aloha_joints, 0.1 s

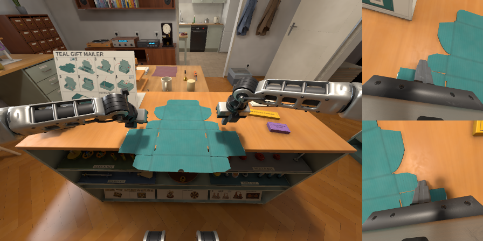R joints 92 44 -102 98 -107 69 -120, 531 -196 41, 34 -1 -94, -1 -100 0, 0. L joints 79 48 -91 110 -134 68 -110, 531 187 42, 58 -1 -81, -1 -100 0, 0. Torso joints 333. Base. Head 0 42. Camera 124 0 413, 74 0 -67, 0 -100 0
[1.382, 0.845, -1.594, 1.919, -2.331, 1.195, -1.919, 0.00, 1.606, 0.762, -1.782, 1.713, -1.876, 1.196, -2.096, 0.00, 0.333, 0.000, 0.000, 0.000, 0.002, 0.732]

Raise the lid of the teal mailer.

[1.381, 0.827, -1.594, 1.952, -2.342, 1.232, -1.881, 0.00, 1.598, 0.767, -1.761, 1.677, -1.823, 1.196, -2.092, 0.00, 0.333, 0.000, 0.000, 0.000, 0.004, 0.729]
